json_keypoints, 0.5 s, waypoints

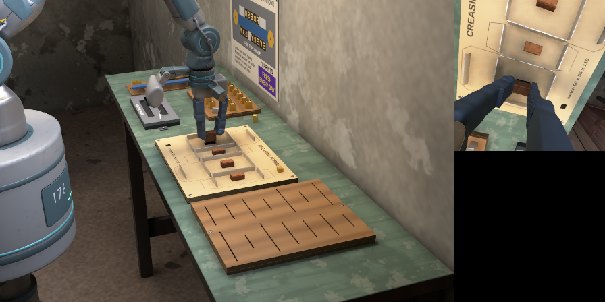R 429 324 28, -1 0 -100, -91 -42 1, 28. Base. Camera 681 -1115 651, -12 90 -42, 99 12 -3
{"arm": {"points": [430.2, 324.6, 147.7, 451.1, 334.5, 27.5, 407.1, 314.1, 27.9]}, "base": [0.0, 0.0, 0.000]}

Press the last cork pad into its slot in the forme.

{"arm": {"points": [429.2, 325.7, 134.8, 437.2, 329.7, 14.7, 419.0, 321.3, 14.9]}, "base": [0.1, 0.0, 0.000]}
